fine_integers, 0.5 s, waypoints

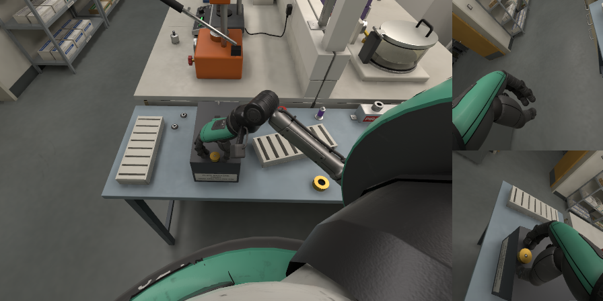R 373 -169 135, -2 0 -100, 74 68 -2, 42, tips 14 21 124, 23 79 125, 7 75 125, -10 41 63, -22 40 55. L 362 429 278, 1 1 -100, -100 0 -1, 9, tips 14 -35 124, 23 -59 126, 6 -59 125, -10 -41 66, -21 -40 59. Base. Head -29 54. Camera 64 -35 630, 51 -28 -81, -48 -88 0
37265,-16877,13496,-12579,-28628,159,4181,1415,2053,12435,2302,7943,12527,661,7525,12501,-1019,4095,6268,-2152,3958,5550,36235,42934,27754,-22067,22142,33,869,1443,-3513,12424,2344,-5850,12562,640,-5913,12486,-1020,-4070,6610,-2131,-3953,5909,0,0,0,-4999,9503

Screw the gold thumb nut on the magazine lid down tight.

37302,-16768,13629,-3241,-31126,-51,3744,1448,2054,12445,2364,7370,12523,660,7304,12585,-1033,4067,6491,-2084,3938,5884,36255,42926,27753,-22066,22142,41,842,1446,-3517,12424,2347,-5855,12562,725,-5906,12496,-1025,-4091,6569,-2096,-3957,5911,-2,3,1,-4994,9500
